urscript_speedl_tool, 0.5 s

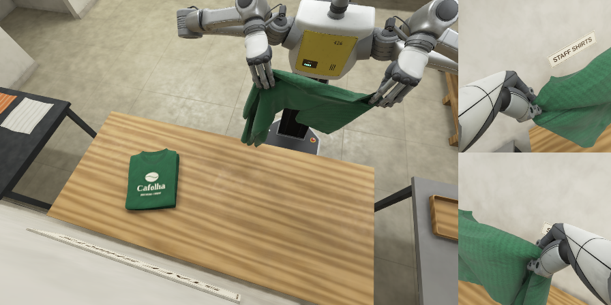R 93 539 517, 27 88 -38, -18 -34 -92, 2, tips 17 39 135, 26 57 136, 8 57 138, -12 54 133. L 393 537 431, -28 92 -26, 33 35 88, 0, tips 18 -45 134, 27 -55 136, 6 -52 136, -11 -51 132. Base. Camera 1220, -5 89 46, 100 6 0

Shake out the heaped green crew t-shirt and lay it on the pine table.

speedl(in_tool([-0.018, 0.002, 0.039, -0.03, -0.02, -0.01]), a=5) # right
rq_move(255) # right
set_thumb([0.000, 0.000, 0.000]) # right
set_index([0.000, 0.000, 0.000]) # right
set_middle([0.000, 0.000, 0.000]) # right
set_ring([0.000, 0.000, 0.000]) # right
speedl(in_tool([-0.007, 0.000, 0.044, -0.01, 0.02, 0.05]), a=5) # left
rq_move(255) # left
set_thumb([0.000, 0.000, 0.000]) # left
set_index([0.000, 0.000, 0.000]) # left
set_middle([0.000, 0.000, 0.000]) # left
set_ring([0.000, 0.000, 0.000]) # left
set_base([0.000, 0.000, 0.000])
